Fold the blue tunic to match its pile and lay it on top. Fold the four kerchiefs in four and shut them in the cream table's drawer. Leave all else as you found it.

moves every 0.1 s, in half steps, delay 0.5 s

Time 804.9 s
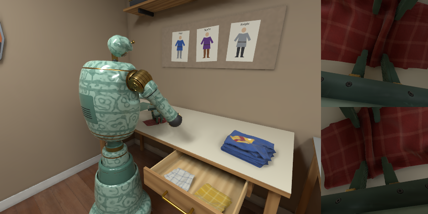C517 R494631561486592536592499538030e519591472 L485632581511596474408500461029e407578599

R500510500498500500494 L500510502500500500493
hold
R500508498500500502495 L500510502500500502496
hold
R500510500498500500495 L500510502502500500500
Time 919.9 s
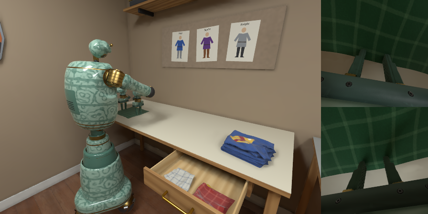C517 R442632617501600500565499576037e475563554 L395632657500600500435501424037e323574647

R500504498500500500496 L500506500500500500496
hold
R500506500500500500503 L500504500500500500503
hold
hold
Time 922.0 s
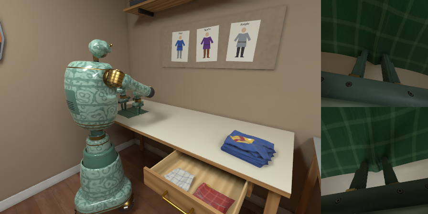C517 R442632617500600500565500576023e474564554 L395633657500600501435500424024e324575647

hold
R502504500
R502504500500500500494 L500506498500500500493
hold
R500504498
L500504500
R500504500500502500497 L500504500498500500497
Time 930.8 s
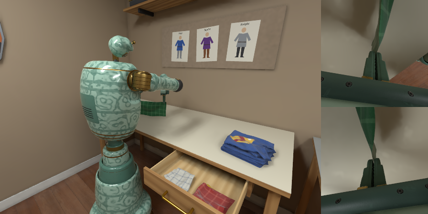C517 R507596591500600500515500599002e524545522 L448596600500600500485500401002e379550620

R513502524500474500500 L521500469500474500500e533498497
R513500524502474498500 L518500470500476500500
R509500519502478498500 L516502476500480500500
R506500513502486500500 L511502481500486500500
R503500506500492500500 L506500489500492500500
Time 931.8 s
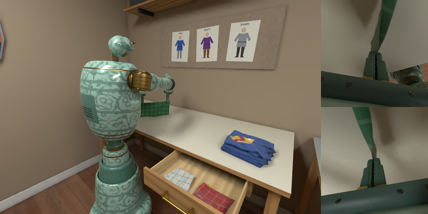C517 R515597603500600500472500596002e512544531 L456597585500600500528500404002e393548619

R504528482510500503500 L504528482508500503500
R507532477512500504500 L505534477510498503500
R508534473510500503500 L506536473512498504500
R506534471510500503500 L508534471510500503500
R506534471510500503500 L508532471510500503500
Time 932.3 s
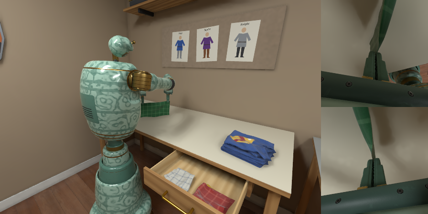C517 R515599602500600502471499596002e515546528 L457598585500600501529501404002e394549619

R508534469509500505500 L508532469510500501500e537522481
R508532469510500503500 L508532469510500501500e535524479
R508532469510500503500 L508534469510500503500
R506532469512500504500 L508532471512500504500
R508532469515500506500 L508530469516500504500
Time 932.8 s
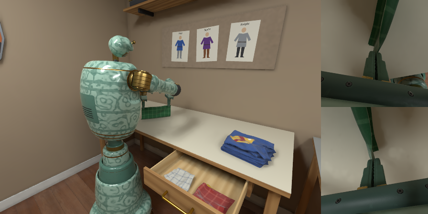C517 R517607596498599510472490595002e523554519 L458607579497599510529510405002e401552616

R508530471519500507500 L508528469518500504500
R508530469519500507500 L508528469520500505500
R508528469521500507500 L506528469522500505500
R508526469521500507500 L508526471521500507500
R508524471522500505500 L508522471519500507500
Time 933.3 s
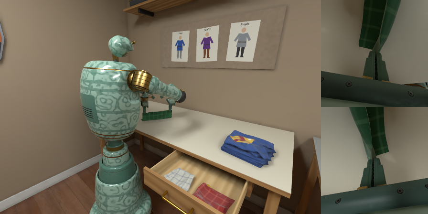C517 R520617587494598521472478594002e531564502 L461617570493598521528522407002e415558609

R506522473522500505500 L506520471521500507500
R506518475521500507500 L506518473521500507500
R506514475521500507500 L506514473519500507500e542504445
R505510478517500506500 L505510478516500504500
R504506486514500504500 L504508486512500504500
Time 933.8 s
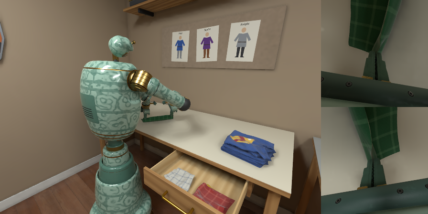C517 R523625579488591539474459588002e535573484 L464625562488591539527541413002e431558597

R501504494 L501504492
L499500496502500500500
hold
hold
R501500490502500500510 L503500492502502500510
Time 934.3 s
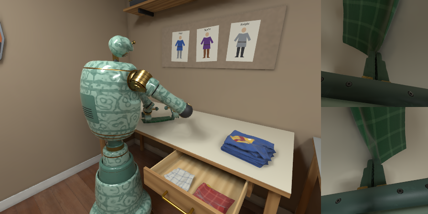C517 R524629573484583554477444579002e534576472 L465629556484583554524556421002e441558585

R504500482 L506500483504502501500
R505500478504500501500 L505500477504500501500
R505500478 L505498477504500501500
R505496480 L505496480
R504490482 L504490482
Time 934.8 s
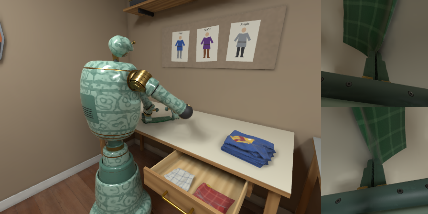C517 R524629572483581556477441578002e534577469 L466630555483581556524559422002e442558583

R504486484498500500500 L504486484496500499500
R504484484496500499500 L504484486494500499500
R501488492 L503488492
R500496498498500500500
hold
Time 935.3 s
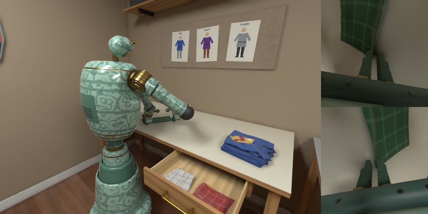C517 R526629567483580558477439576012e535576463 L467629549483579559523561424012e446557576

L498500500
hold
hold
R498496498498504502500 L501496506496506499500
R496492497495510503505 L504490513494512499505
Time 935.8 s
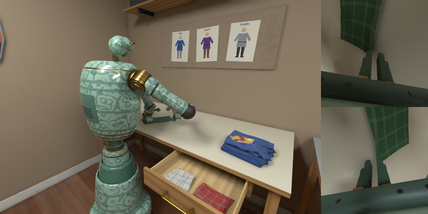C517 R527627564483581557477441577012e536574461 L468627547483581557523559423012e447555576

R494486499495516505500 L507486521490520497500e476508541
R492484497493520507503 L509482525486526496506e464514552
R492482497491522509500 L506482527486526498500e461514551
R492482497491522509503 L506482527486526498503
R490484497493522507500 L509482525486528498500
R492484497493522507503 L509480525486528498503
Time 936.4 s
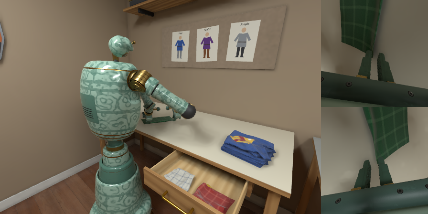C517 R526625564485582556484442580017e537573462 L469625549489583554516555418017e444556581

R492482497491522509500 L509480525486528498500
R493482495491522509503 L507480525486526498504
R491484495491522509500 L507482525486526496500e445526533
R488484496493522509503 L508482527486528496500
R484486500493522509500 L508486529486528500500
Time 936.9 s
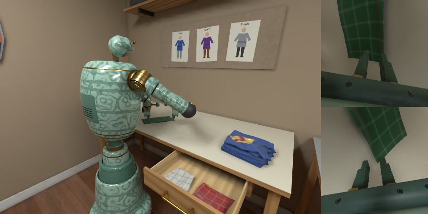C517 R524621563490585552504448585026e537572462 L471620556502590544497544410026e435559592

R482490499492522511503 L508492529488528502505
R480494499492522511500 L508496529490528503500
R478496499494522511503 L508496529490528503503
R476496499494522513500 L508498529488530502500
R474496500494522513503 L508498529490528503503
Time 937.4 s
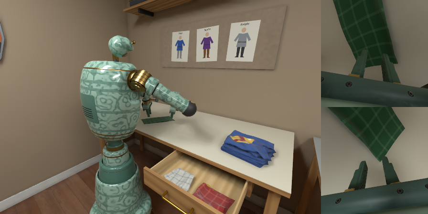C517 R521616562493588547529457585032e538571465 L474615564514595528471531409030e418565603

R474496500494522513500 L508498529489528505500
R474496498494522513500 L508498529489530505503
R476494499494522513500 L508496529490528503500
R476494501492522513505 L508496529488528502500
R476496501492522513500 L506498529487528504500
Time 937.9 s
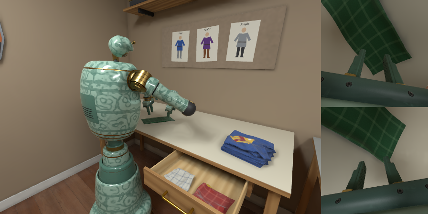C517 R516615562493590543549466580041e538571468 L476614571516598514449521416041e410567606

R476498501494522511503 L506498529489528505505e494504499
R473500502494524511500 L511502526488528500500
R471504506492524511500 L513508522486526498500
R470510510492526511500 L517514521484524496500
R468514512492526511504 L522518517483524494504
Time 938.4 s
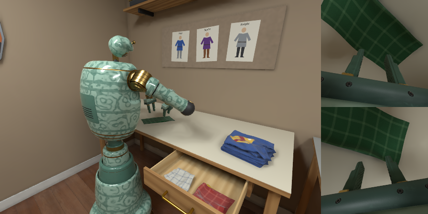C517 R509614562490591539571479568046e537572473 L478614581513599497426508433044e404567609

R468518514490526511500 L524522514481522493500
R470518514491526509500 L523520511481522493500
R476514511495522507500 L519516509485518494500
R481510507495516505500 L513512506491512495500
R490504503497508504500 L506506503496506497500
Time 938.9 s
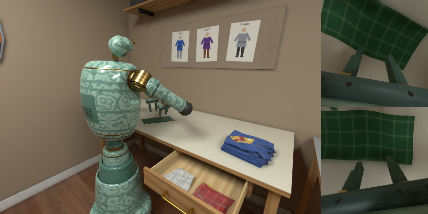C517 R501616564489593536587492549053e534575478 L482617587512597480412501453053e404571607

hold
L500498500
hold
R500500500 L500500500
R500506500 L498506500
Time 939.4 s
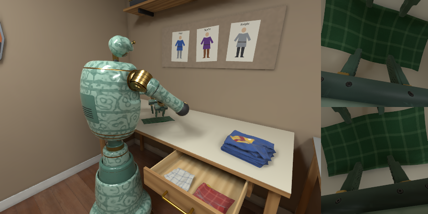C517 R495620567489594532594500534053e531577484 L487621589512593466406500466053e408573604

R498512500 L498512498
R498518500 L499518496
R500524500 L497522495
R500528500500498500500 L496526497
R500526500 L496524497
R498520500 L499520496
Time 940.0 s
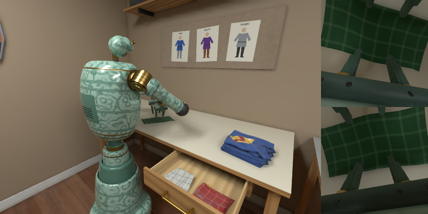C517 R495621567488594532594500534053e531578484 L487622589512593466406500466053e408573603

R500514500 L498514498
R500508500 L498508498
L498502500500500498500
L500498500
hold
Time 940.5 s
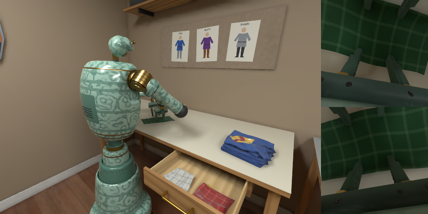C517 R495627567488594532594500534053e529580483 L486628588512593466406500466053e408576601

hold
R500502500 L500504498
R498506500 L498508498
R498508500 L498508500
R500508498 L500508500
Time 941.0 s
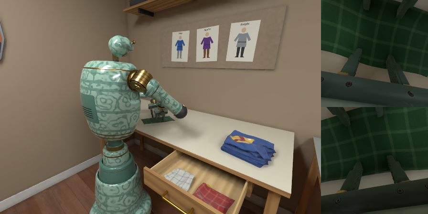C517 R495629567488594532594500534053e528581483 L486630588513593466406500466053e407577601

R500508498 L500508500
R500510500 L498508500
R498510500 L498510500
hold
hold
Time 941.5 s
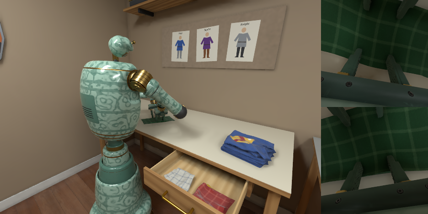C517 R495631567488594532594500534053e528582482 L486632588513593466406500466053e407578600

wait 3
L498508500
hold
hold
R500504500
R500498498
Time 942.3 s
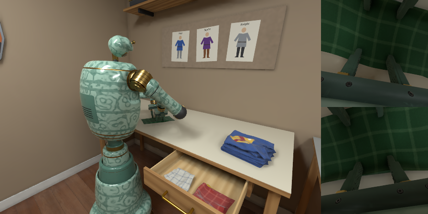C517 R495631567489594533594499534053e527582482 L486632588513593466406500466053e407578600

R501498496
R501498494
R501498492
R503498490
R503500490
R503502490
R505502493
R503504494
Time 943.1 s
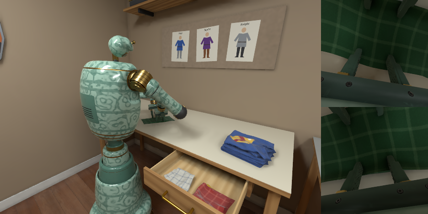C517 R495631567488594532594500534053e528582482 L486632588513593466406500466053e407578600

hold
hold
R502504498
hold
hold
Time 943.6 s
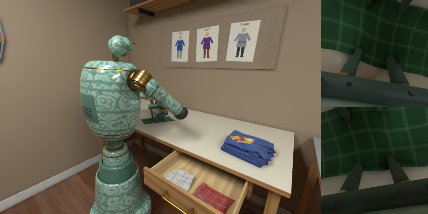C517 R496631564488594533594500534053e529582479 L486632588512593466406500466053e407578600

hold
R500506500
R500508500
R500508498
L498510500
hold
R500508500
hold
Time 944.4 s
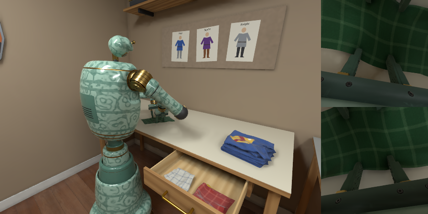C517 R496631564489594533594499534053e529582479 L486632588512593466406500466053e407578600

hold
L498502498500502502500
L498496498
R500508498 L500492500
L500490500
L503492496
L503496492
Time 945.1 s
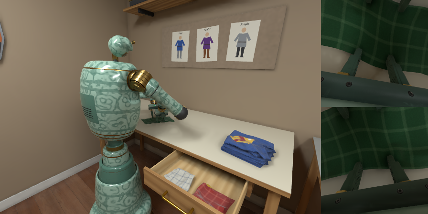C517 R496631564489594533594499534053e529582479 L486632588512593466406500466053e408578600

L503500490
L503502490
L503506494
L502510498
hold
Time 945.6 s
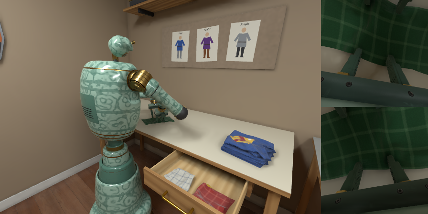C517 R496631564489594533594499534053e529582479 L486630587511593466406499467053e408577600

hold
hold
R500508498498502500500 L498502500
R500510500500502498500 L498506500
R500508500 L500510500
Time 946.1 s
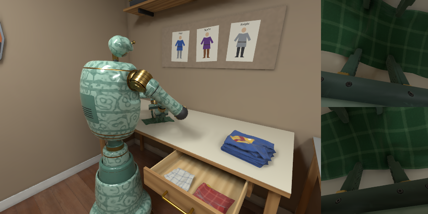C517 R496631564489594533594499534053e529582479 L487631586511593466406499467053e409578599

L500512500
hold
L500510500
hold
R500510500 L498508500
